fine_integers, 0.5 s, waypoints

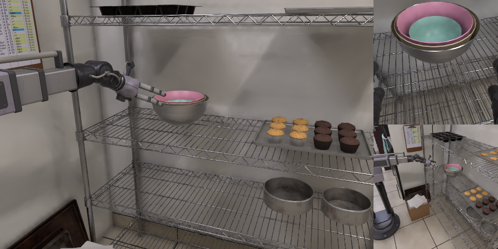R 215 814 165, 17 85 -49, 98 -20 0, 126, tips 18 -74 147, 18 74 147, -18 74 147, -18 -74 147. Camera 783 -200 448, -35 88 -32, 93 37 -1
21459,81439,16532,-17574,-14421,-10248,12610,1823,-7406,14716,1842,7418,14686,-1842,7409,14694,-1842,-7412,14679

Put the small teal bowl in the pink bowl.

done
